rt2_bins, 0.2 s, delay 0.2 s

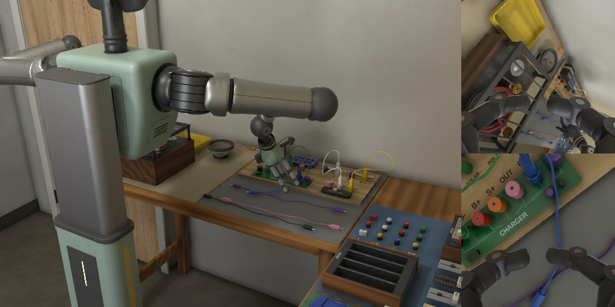R 522 -260 59, 40 -7 -92, -53 -83 -16, 15, tips 0 -18 129, 23 102 129, 0 15 130, -23 100 132. L 481 345 288, 57 -44 -69, 46 -53 71, 15, tips 0 18 129, 23 -102 129, 0 -15 130, -23 -103 129. Base. Camera -916 -975 849, 77 49 -40, 53 -85 -3

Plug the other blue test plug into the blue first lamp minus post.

0 114 141 128 154 167 103 224 128 128 128 128 128 128 128 128 128 128 127 128 128 128 128 128 128 128 225 128 128 128 128 128 128 128 128 128 128 128 128 128 128 128
